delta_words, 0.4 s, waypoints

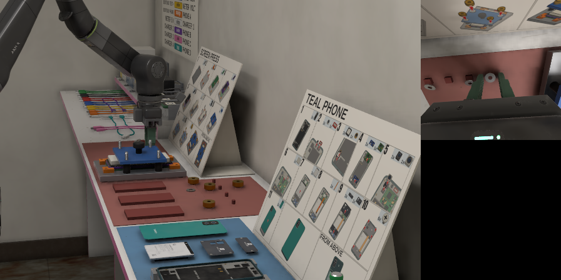R -163 480 1922, 0 100 0, 26 0 -97, 30. Base. Camera 498, 0 23 97, 100 -1 0

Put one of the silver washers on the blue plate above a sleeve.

R right 0 close 30 B500500500
